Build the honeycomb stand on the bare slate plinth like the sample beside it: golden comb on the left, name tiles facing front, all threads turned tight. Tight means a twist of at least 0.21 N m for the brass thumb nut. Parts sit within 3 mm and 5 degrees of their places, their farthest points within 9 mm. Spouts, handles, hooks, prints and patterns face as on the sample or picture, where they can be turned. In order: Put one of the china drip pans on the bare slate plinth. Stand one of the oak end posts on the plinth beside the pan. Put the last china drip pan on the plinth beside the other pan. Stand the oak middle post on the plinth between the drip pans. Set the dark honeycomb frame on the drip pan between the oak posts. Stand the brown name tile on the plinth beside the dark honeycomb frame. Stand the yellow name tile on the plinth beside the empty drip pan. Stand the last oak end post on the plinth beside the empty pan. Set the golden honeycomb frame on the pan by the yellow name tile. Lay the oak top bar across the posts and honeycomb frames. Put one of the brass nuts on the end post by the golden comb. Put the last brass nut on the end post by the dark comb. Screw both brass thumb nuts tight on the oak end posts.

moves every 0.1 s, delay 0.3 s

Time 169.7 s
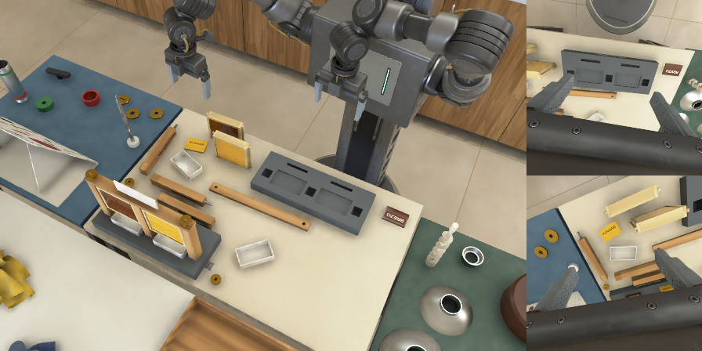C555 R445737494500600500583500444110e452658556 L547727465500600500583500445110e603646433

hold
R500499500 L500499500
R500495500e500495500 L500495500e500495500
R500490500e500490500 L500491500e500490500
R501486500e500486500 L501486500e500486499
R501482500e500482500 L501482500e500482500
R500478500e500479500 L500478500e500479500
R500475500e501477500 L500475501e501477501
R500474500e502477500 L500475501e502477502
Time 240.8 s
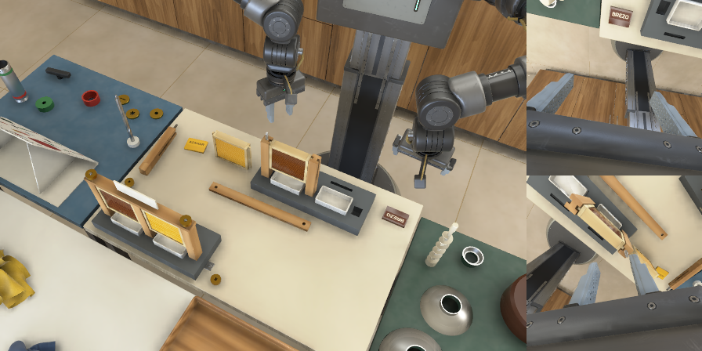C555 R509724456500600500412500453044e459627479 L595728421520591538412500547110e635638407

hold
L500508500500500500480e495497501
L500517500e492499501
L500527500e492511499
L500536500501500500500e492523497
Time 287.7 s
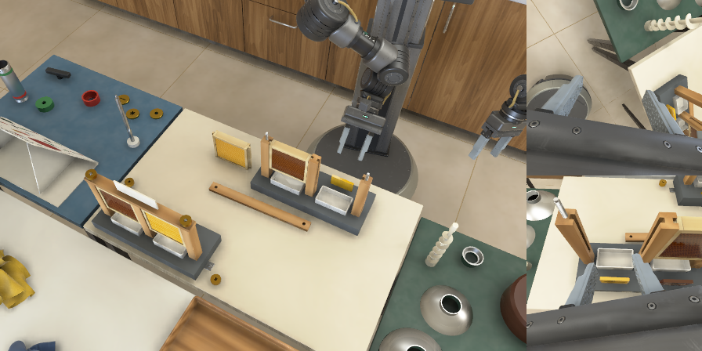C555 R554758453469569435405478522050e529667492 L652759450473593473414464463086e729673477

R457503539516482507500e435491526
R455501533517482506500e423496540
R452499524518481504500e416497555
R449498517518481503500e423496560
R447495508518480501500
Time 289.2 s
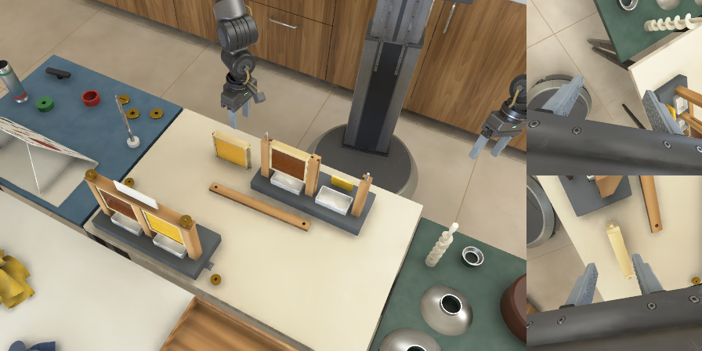C555 R477757480498600495448495414050e466653532 L652759450473593473414464463086e728673477

R498513501
R500508501
hold
hold
hold
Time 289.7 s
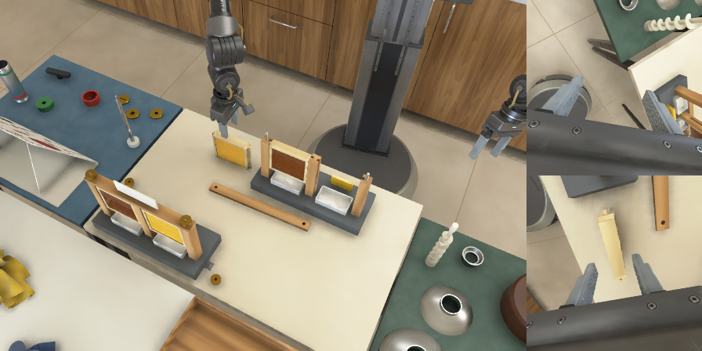C555 R472765480500600500454500411050e468660530 L652759450473593473414464463086e729673477

hold
R500504500
R500510500
R500517500
R500522500
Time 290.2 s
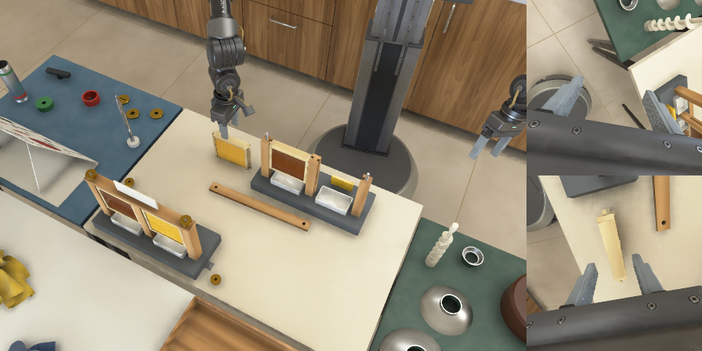C555 R472766479500600500454500411050e468660530 L652759450473593473414464463086e729673477

R500524500
R500523501
R500518501
R500512500
R500506500
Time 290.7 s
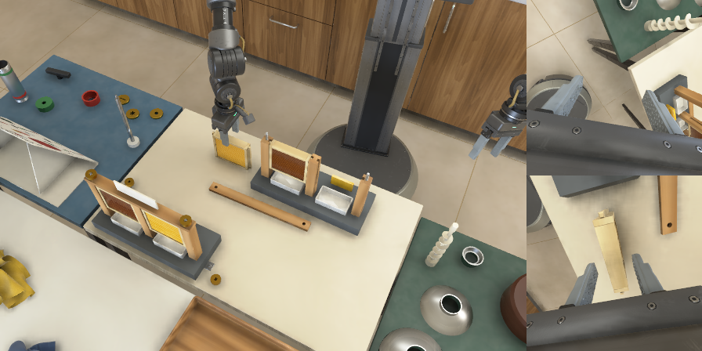C555 R472776479500600500454500411050e471668527 L652759450473593473414464463086e729673477

hold
hold
R500500500500500500469
hold
hold
hold
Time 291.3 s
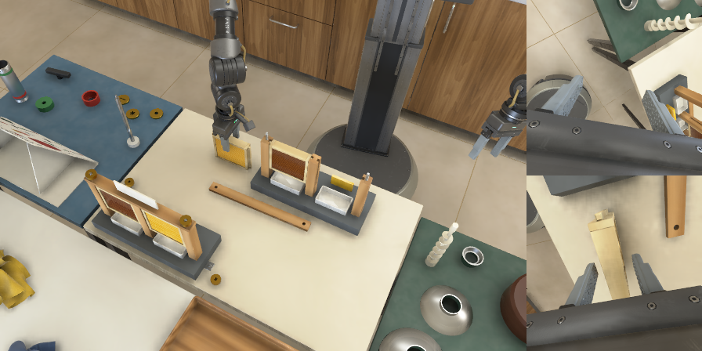C555 R472781479500600500454500411050e472670527 L652759450473593473414464463086e729673477

hold
hold
R500500501500500500493
R500500501500500500504
hold
R500500500
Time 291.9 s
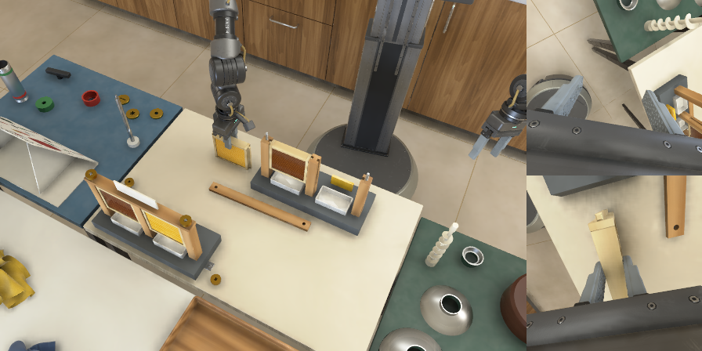C555 R472781479500600500454500411026e472670527 L652759450473593473414464463086e728673477

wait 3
R500494500
R500487500
R500477500
R501467500
R501459500
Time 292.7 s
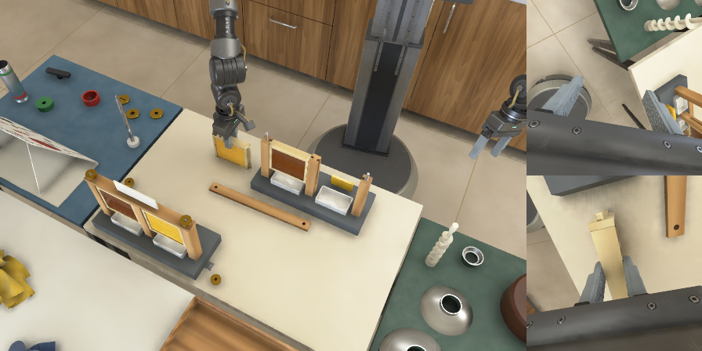C555 R472779479500600500454500411026e471669527 L652759450473593473414465463086e729673477

R501455500
R500453500
R500452499
R501453496500500501500
R502453490499500502500
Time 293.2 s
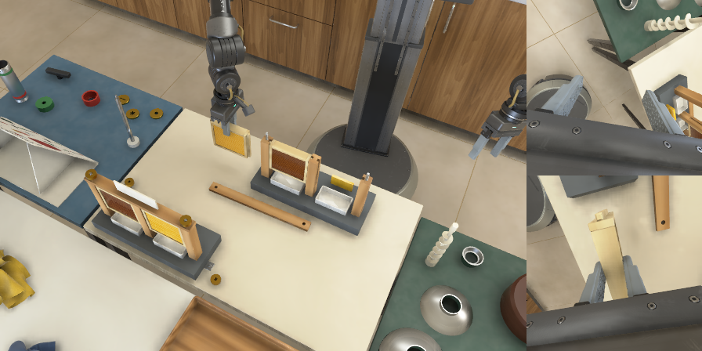C555 R472760479500600500454500411026e467655531 L652759450473593473414464463086e729673477

R502455481498500504500
R503457473497500506500
R504458464496500508500e520474478
R506461459496500509500e525476474
R511465459496500508500e528480472
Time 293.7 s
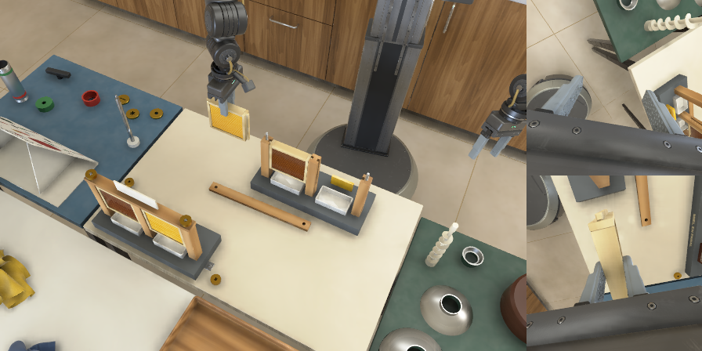C555 R473736474496600498454496411026e469642530 L652759450473593473414465463086e728673477

R518470463496500506500e528485474
R527479469497500504500e528490475
R537486473e530492475
R547495480501500499500
R554501484502500496500e531498477
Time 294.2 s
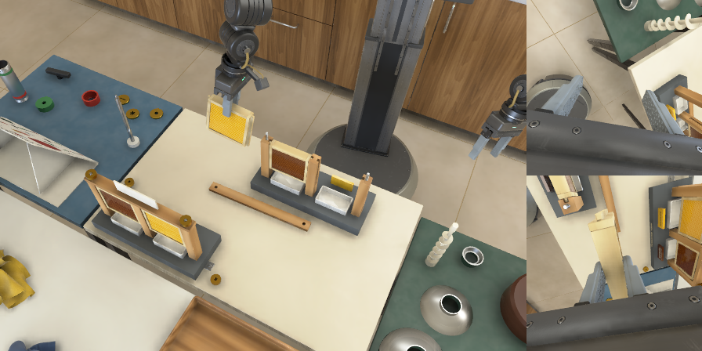C555 R479718453483598491455484412026e483632516 L652759450473593473414465463086e728673477

R557505486502500495500e532499478
R558505486502500495500e533501479
R558505488502500495500
R557505488502500495500
R558505487502500495500
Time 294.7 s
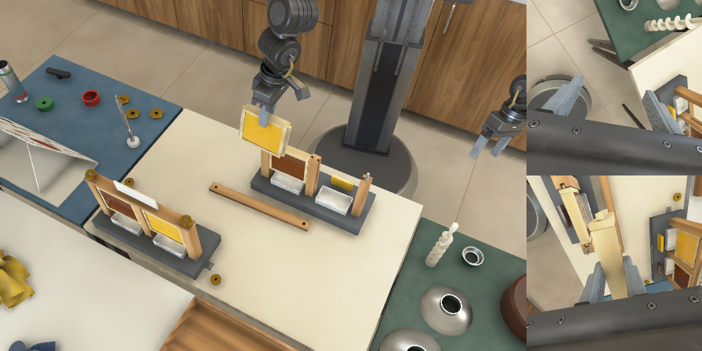C555 R506717444488599493454488412026e501632504 L652759450473593473414465463086e728673477

R556505487502500496500
R551508489502499496500
R544511490502500496500
R532512493501500497500
R521512495501500498500
